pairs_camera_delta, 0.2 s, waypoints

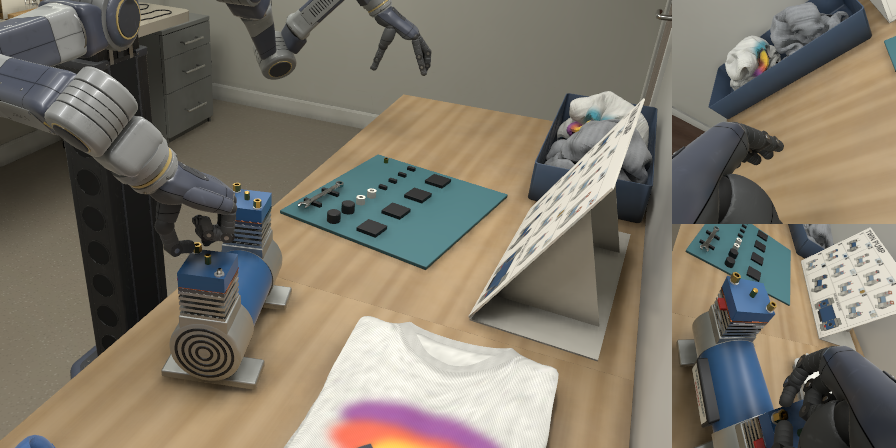R -169 34 846, -5 87 49, 81 -25 53, 4, tips 15 33 106, 21 60 108, 6 45 69, -10 42 62, -21 40 56. L 149 -369 1605, -5 87 49, -99 -11 11, 96, tips 15 12 123, 21 -106 124, 4 -106 125, -13 -107 122, -28 -104 102. Base. Camera 1425, 5 -87 -49

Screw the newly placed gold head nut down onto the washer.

R: position x=-1 y=-1 z=+0 grip=-4 thumb thumb_x=-8 thumb_y=+3 thumb_z=+0 index index_x=+7 index_y=-4 index_z=+0 middle middle_x=+0 middle_y=+0 middle_z=-1 ring ring_x=+0 ring_y=+0 ring_z=+0 little little_x=+0 little_y=+0 little_z=-1 | L: position x=-1 y=+0 z=+1 rotation rx=-0.1 ry=+0.0 rz=+0.0 | base forward=+0 left=+0 turn_left=+0.0
